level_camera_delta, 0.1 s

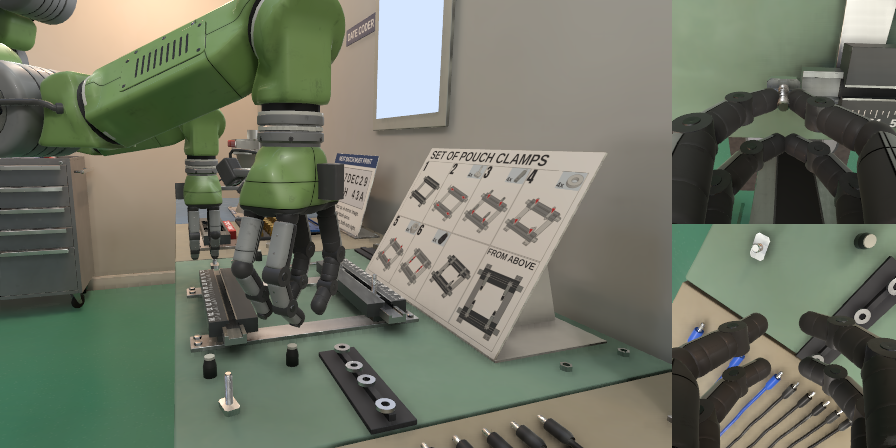R -41 151 413, 0 100 0, 52 0 85, 21, tips 18 -18 146, 18 18 147, -18 18 146, -18 -18 146. L -254 209 850, -1 100 0, 34 0 -94, 3, tips 18 9 146, 18 -10 146, -18 -5 146, -18 7 146. Base. Camera 273, 0 18 98, 100 -1 0

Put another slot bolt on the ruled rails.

R500500500500500500501i500500499m500500500r500500500 L505500487500500500497t500494497i500509496m500508496r500493497 B500500500
